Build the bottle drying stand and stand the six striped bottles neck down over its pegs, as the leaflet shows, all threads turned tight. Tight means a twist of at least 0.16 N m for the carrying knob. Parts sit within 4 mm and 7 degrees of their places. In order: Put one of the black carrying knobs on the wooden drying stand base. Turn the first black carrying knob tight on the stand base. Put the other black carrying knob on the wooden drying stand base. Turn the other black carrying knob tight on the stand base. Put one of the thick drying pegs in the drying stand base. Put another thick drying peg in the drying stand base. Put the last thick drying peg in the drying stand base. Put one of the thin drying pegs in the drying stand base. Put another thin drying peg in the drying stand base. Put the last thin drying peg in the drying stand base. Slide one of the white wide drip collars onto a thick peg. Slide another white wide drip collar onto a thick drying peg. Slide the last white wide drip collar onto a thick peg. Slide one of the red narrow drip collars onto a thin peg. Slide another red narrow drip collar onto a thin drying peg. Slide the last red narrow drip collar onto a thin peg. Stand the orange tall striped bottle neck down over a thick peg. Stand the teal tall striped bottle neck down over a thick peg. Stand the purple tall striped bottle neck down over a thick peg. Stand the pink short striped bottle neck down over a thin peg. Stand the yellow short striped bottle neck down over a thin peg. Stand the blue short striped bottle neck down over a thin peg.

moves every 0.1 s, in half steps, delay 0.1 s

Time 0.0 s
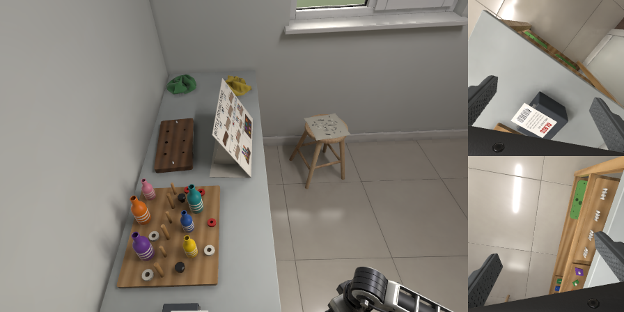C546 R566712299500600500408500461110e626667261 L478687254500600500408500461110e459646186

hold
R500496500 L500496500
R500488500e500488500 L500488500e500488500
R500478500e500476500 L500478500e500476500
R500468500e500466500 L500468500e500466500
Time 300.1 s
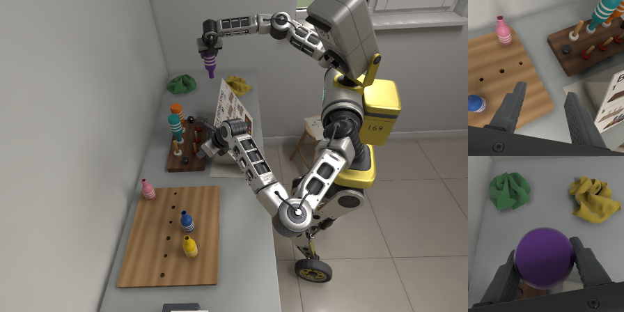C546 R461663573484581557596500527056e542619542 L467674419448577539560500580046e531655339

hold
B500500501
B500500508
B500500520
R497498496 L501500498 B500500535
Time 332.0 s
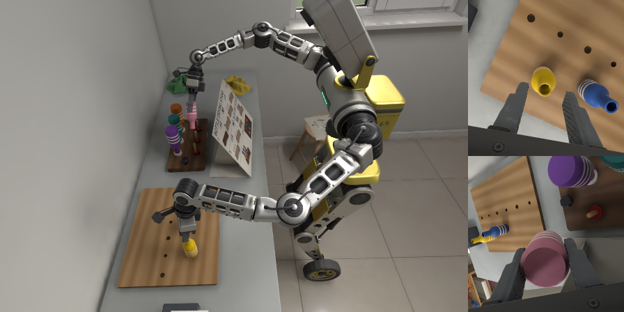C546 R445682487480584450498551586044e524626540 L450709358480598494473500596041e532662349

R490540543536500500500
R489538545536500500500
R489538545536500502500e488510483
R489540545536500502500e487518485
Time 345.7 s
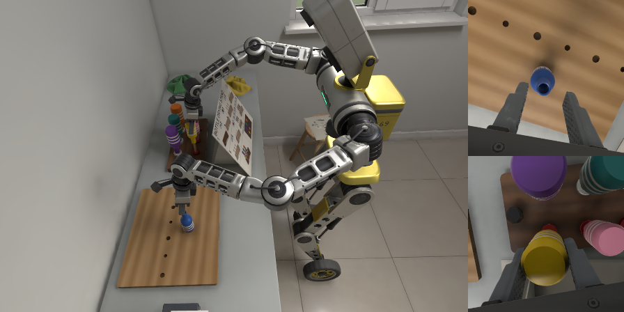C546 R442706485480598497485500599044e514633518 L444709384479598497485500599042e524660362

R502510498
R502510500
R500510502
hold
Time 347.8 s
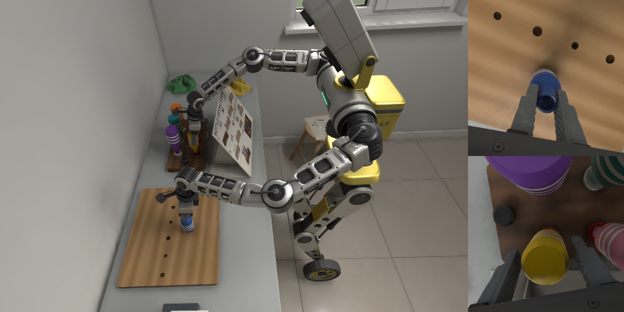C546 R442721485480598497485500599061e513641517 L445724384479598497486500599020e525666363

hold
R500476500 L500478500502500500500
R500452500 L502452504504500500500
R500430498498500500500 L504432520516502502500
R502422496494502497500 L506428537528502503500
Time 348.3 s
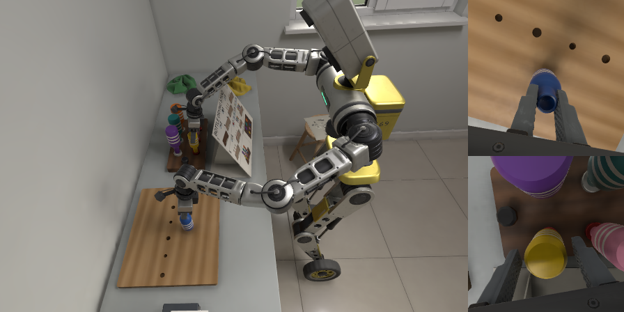C546 R442716485480598497485500599061e514638518 L445719384479598498486499599020e525664362

R505422490482502498500 L506432543534502503500
R509432487472502497500 L508442545534502501500
R509446487466502497500 L507448547536502502500
R510454485464502496500 L507448547536502504500e509514493
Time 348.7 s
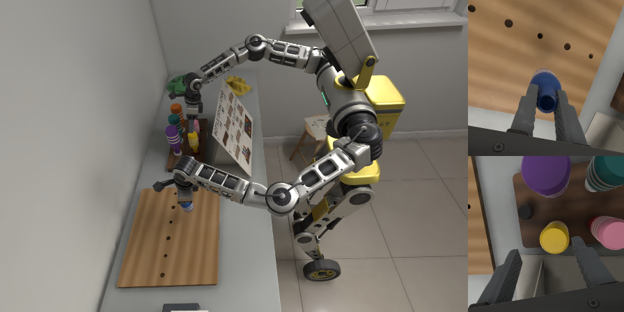C546 R443700483481597485487512598061e516631524 L446704393478595521488476596020e526662358

R512458483462502496500 L508448545536502504500e509516495
R512458483464502498500 L507448547536502502500e507506495
R510460485464502496500 L507448547536502502500e507506495
R510458485464502496500 L508446545538502504500
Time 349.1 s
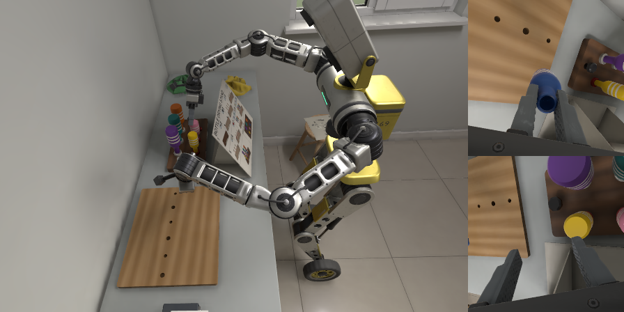C546 R446689479482589457489542590061e520632535 L448692404476584549490447585020e528664356

R510456485464502496500 L508446543538502504500
R512454485464502498500 L508444543536502504500
R511456487464502496500 L510444545536504504500
R509454487464502496500 L510446545536504502500
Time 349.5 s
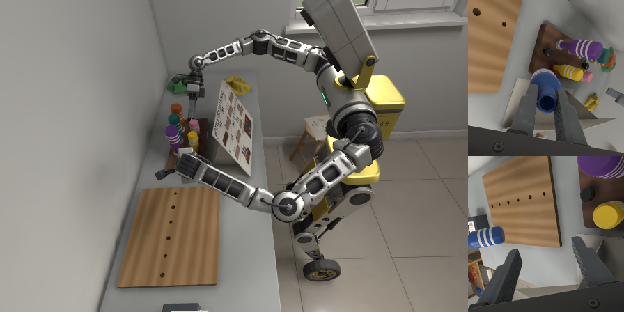C546 R448680476483576438491562578061e522634541 L450681413475569568492428569020e529666356

R509456487464502496500 L508444543536502502500
R509454487464504498500 L508444543536502504500
R509454487464502498500 L508442543536502504500
R509452487464502496500 L508444541538502504500
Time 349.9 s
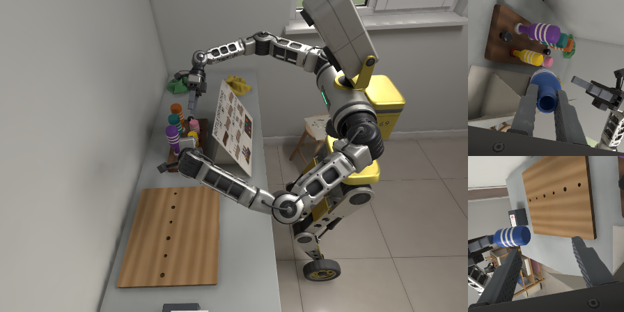C546 R450670473483557420494581559061e525638546 L451669422475548584495412548020e529670357

R509454489464502496500 L508442539538502504500
R511454491464502498500 L510444539536502502500
R511452491462502498500 L510442541536502504500
R509452491462502496500 L508446537534502503500
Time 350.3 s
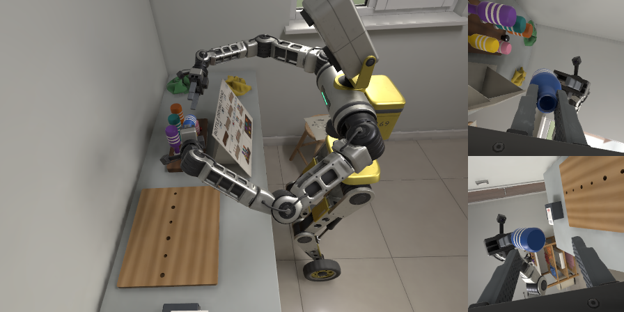C546 R452660471483534408497594535061e527644550 L453657431476522595498403522020e530675361

R509452491464502496500e507522509 L505456529528502503500
R509454491466502497500e509518509 L504470520520502502500
R507464493474502497500 L503484510
R504476496482502498500 L502496502504500500500
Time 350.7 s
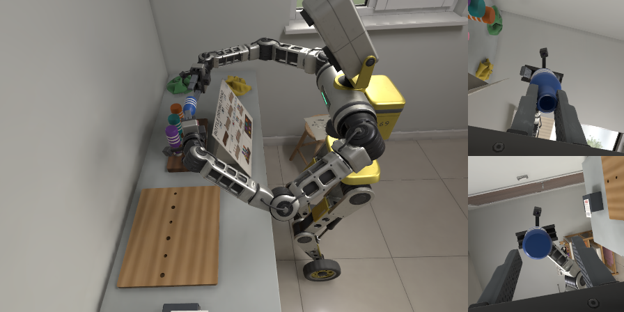C546 R454650469482509402500600509061e529648552 L455647438477501597500400502020e529679366

R502486498490502501500
R502496500496500500500 L500500500
hold
hold
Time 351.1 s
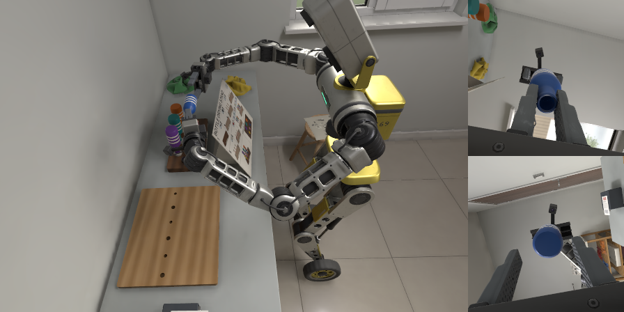C546 R454646468481500402500600500061e530651553 L455646438477500597500400500020e529679366

R498500482
R497502466
R496502455
R499500452
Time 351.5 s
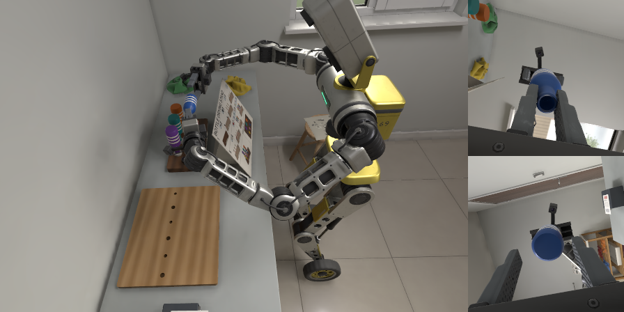C546 R454646464481500402500600500061e528651550 L455646438477500597500400500020e529679366

R501500450
R503500452
R502500464
R500500476
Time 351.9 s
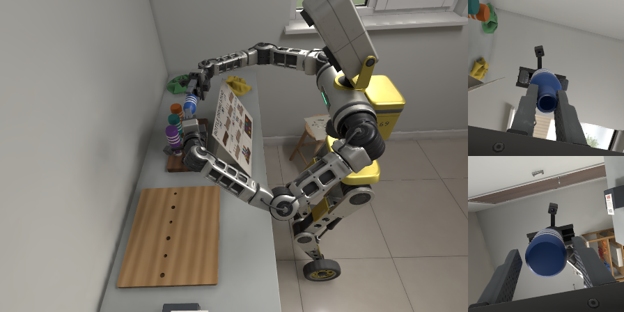C546 R454646453481500402500600500061e525651546 L455646438477500597500400500020e529679366

hold
R500500496
R500500500
R500500500500498500460
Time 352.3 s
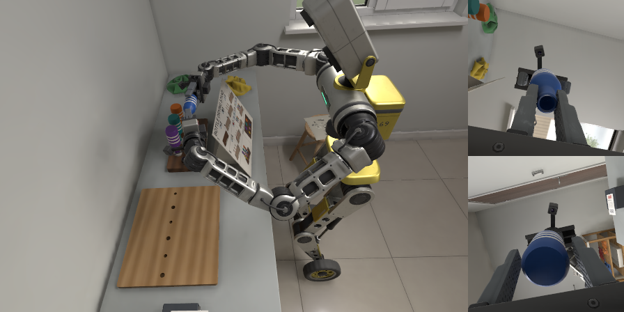C546 R454646451481500402500600500061e524651545 L455646438477500597500400500020e529679366

R500500500500498500460
R500500500500500500460
R500500500500500502490
R500500500500500500490
R500500500500500500490 L500500500500500498500
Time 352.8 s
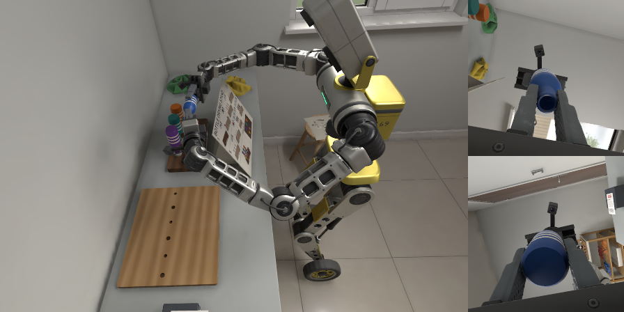C546 R454646451482500402500600500043e524651545 L455646438477500597501400500020e529679366

hold
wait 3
L500500500500500500522
hold
hold
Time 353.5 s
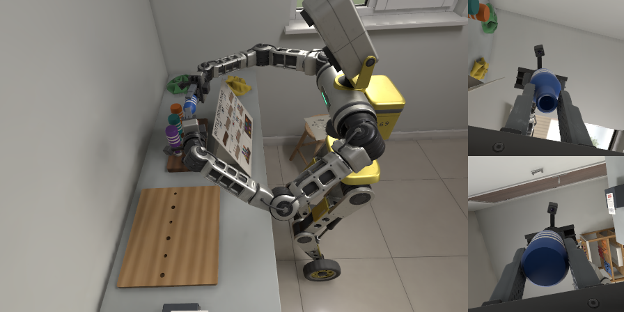C546 R454647451482500402500600500043e524651545 L455646438477500597501400500041e529679366

hold
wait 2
R500500524 L500500476
R497504548504500500500 L503502450498500500500
R493516566516502500500 L511508429488496501500
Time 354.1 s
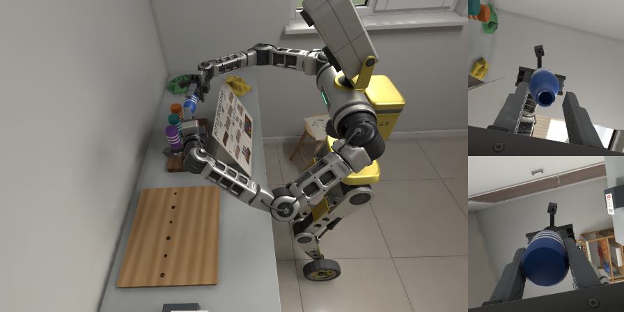C546 R454647456482501402500600501043e526651547 L455647433477500597500400501042e530679364

R491528569528502499500 L520516422478494502500
R490536565534502497500 L527520428470494503500e530488445
R488538557536502498500 L530524443465492505500
R489538553536502498500 L531526451463492506500
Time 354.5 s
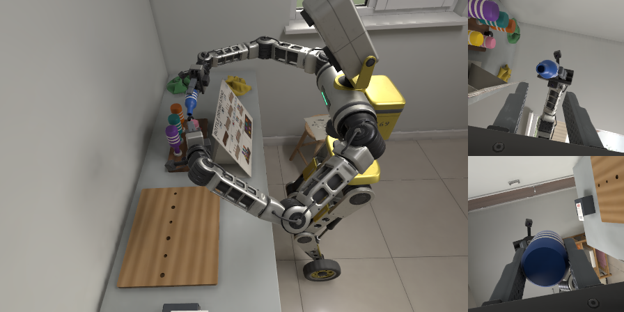C546 R451654470480525405502597525043e528644551 L460651418471520594502402521042e537676351

R489538551536502498500 L531526451463492504500
R489538551536504500500 L531526451463492504500
R489538553536504500500 L529526451461492504500
R491536553536502498500 L529526449461492504500
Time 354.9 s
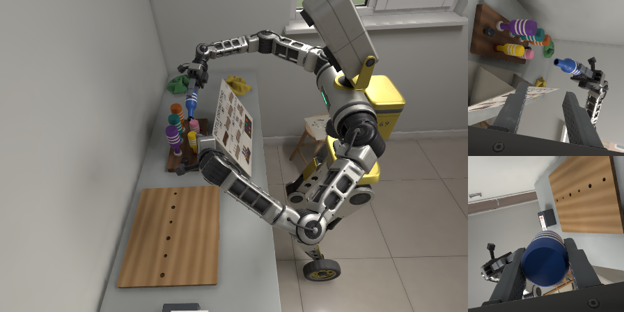C546 R449662480479547414503588547043e529639552 L466656408465541584503411545042e542672343

R489536553536502498500e495466489 L531524449463492504500
R489536553538502498500e495468487 L531524449463492504500
R489536553538502498500 L531524449463490504500
R489536555536502498500 L529522447463490504500
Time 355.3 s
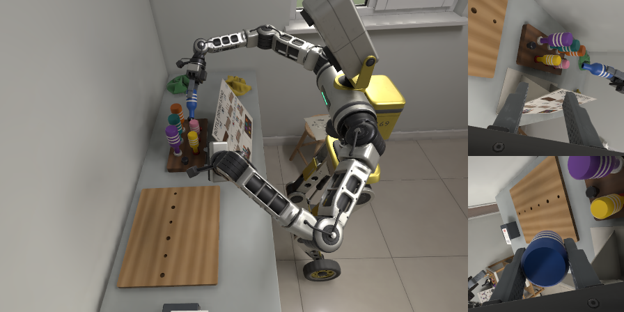C546 R447671493479572434506569573043e528632549 L474662396457563565502429571042e552665333

R490534555536502500500 L529522447463492504500
R490534555536504500500 L531520447463492504500
R488534555536504498500 L531522447463492504500
R488534555536502498500 L531522447463492504500
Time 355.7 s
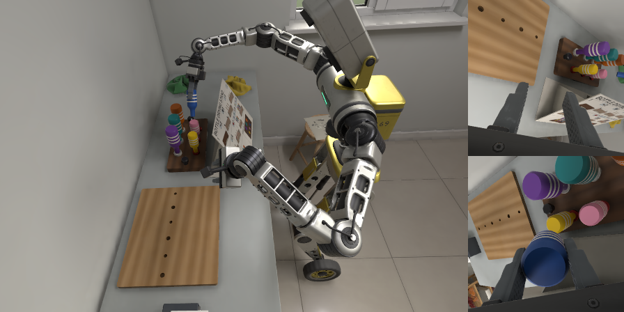C546 R444678506478587456508546588043e526629546 L481666384451576542499451587042e560660327

R490532557536502498500 L530520445464490502500
R490530557536502500500 L532518445464490502500
R490532557536502500500 L531518447461492504500
R490542557536502498500 L531518447461492504500
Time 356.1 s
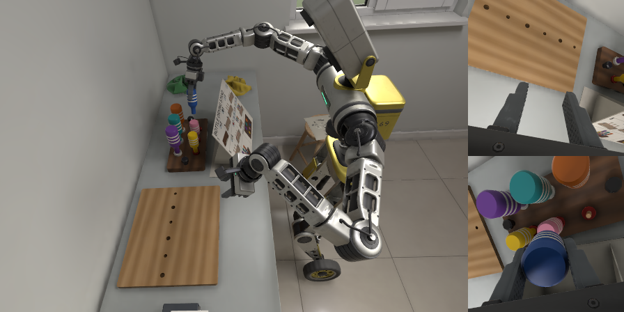C546 R442685517479595478509524597043e525628543 L487670373447583519494474596042e567656324

R491554553534502497500 L529518447465492505500
R492566539526502499500 L524514456472492503500
R496568524516502500500 L517510470480494502500
R497562512 L510504485490498501500
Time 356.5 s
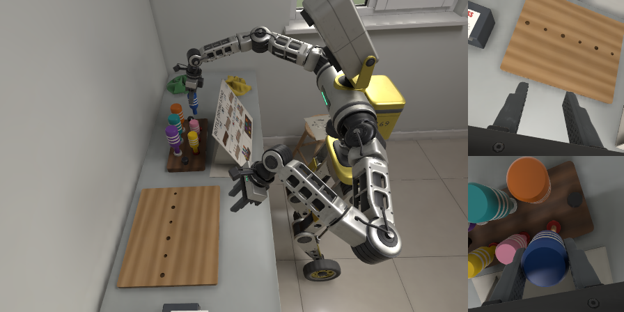C546 R441697526480598500511502599043e522631539 L492673363444583496488497599042e574651321

R500550504
R500528500 L500500500
R500508498
hold
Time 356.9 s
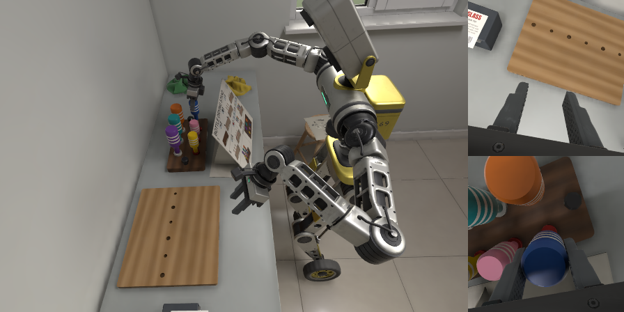C546 R440706527480598502512500599043e521636538 L493674362444582493488500599042e576650321

hold
R502504500502500500500
R502510500
R502512500
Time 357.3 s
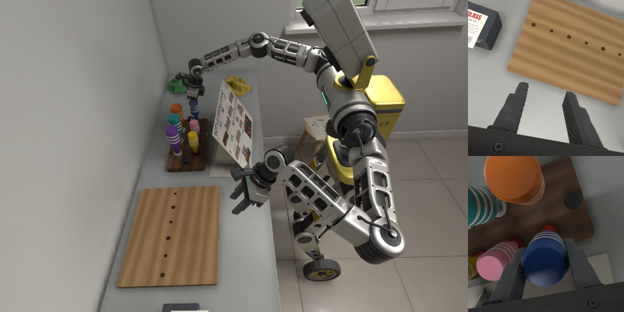C546 R441707527480598503512499599043e521636538 L493674362444583493488500599042e576650321

R500510500
R500510500
R500508498500500502500
R500504498
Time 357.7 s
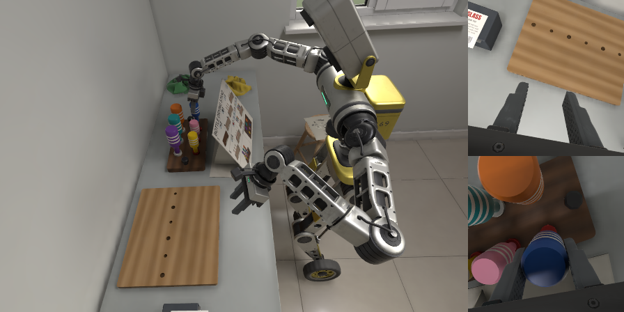C546 R441709527480598503512500599043e520637538 L493674362444583493488500599042e576650321

hold
hold
R500514500
R500528500
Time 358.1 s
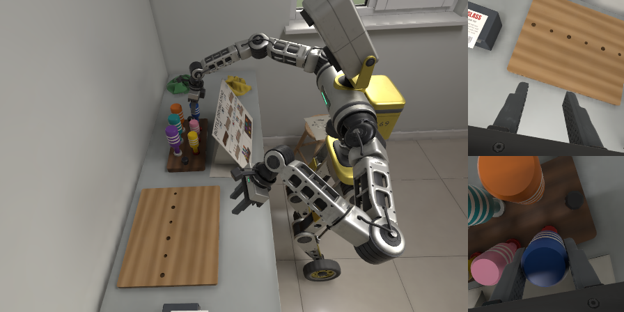C546 R441711527479598503512500599043e520638538 L493674362444583494488500599042e576650321

R500538500
R500540500e491518489
R500538500
R500530500500500500517
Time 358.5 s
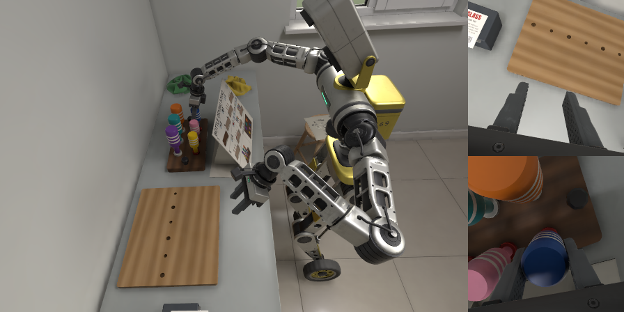C546 R441718527480598503512500599043e520641537 L493674362444583493488500599042e576650321

R500516500
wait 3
R500500500
hold
hold
R500482500
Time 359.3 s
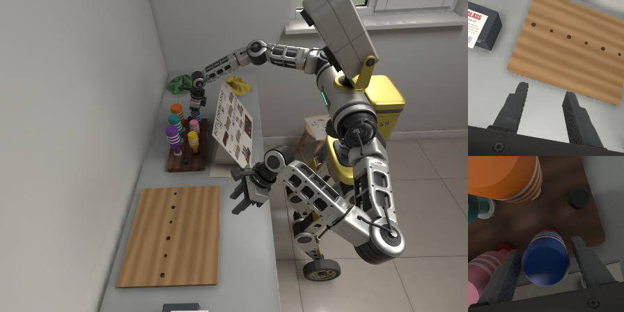C546 R441721527480598503512500599060e519643536 L493674362444583493488500599042e576650321

R500460500
R500440502
R504432504
R516432520
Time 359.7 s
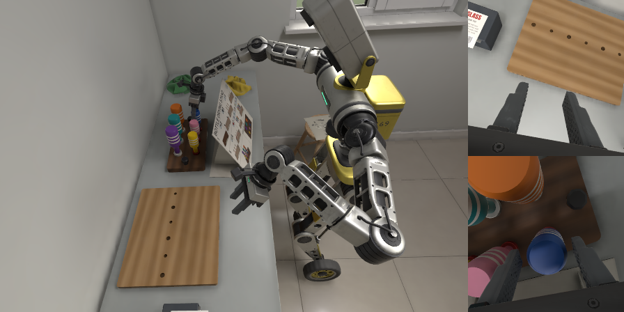C546 R441712527479598503512500599060e521637538 L493674362444583493488500599042e576650321

R530440539
R541450556e544472561
R546458561e550480563
R550464565
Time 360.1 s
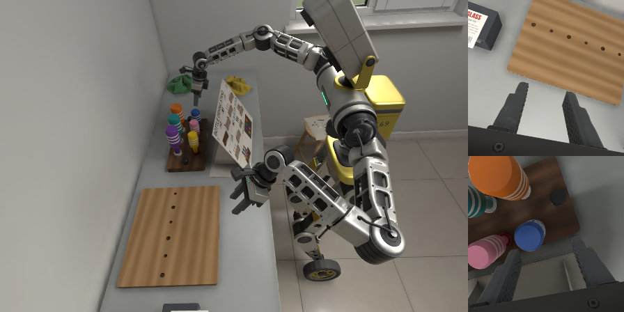C546 R446700535479598503512500599060e527631547 L493674362444583494488500599042e576650321

R548468563
R537476550
R525484535
R512492517
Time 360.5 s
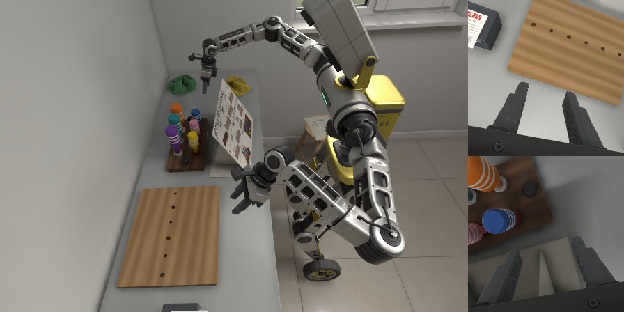C546 R457693549479598503512500599060e539628560 L493674362444583494488500599042e576650321

hold
R500500500
hold
hold
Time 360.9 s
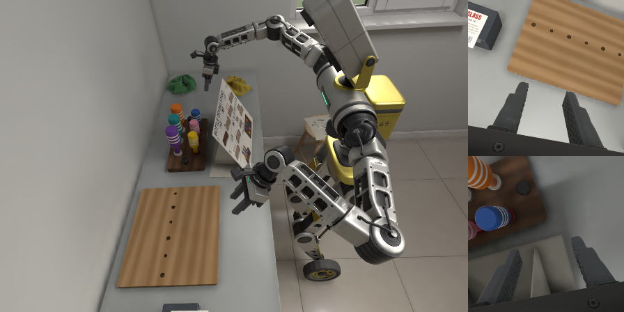C546 R458692550480598503512500599060e539628560 L493674362444583493488500599042e576650321

hold
hold
hold
hold
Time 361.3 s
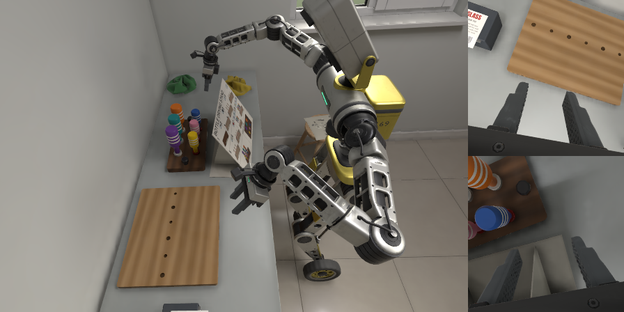C546 R458692550480598503512500599060e539628560 L493674362444583493488500599042e576650321

hold
hold
hold
hold
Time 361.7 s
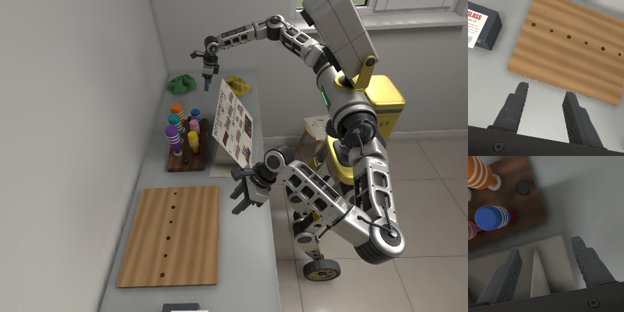C546 R458692550480598503512500599060e539628560 L493674362444583493488500599042e576650321

done
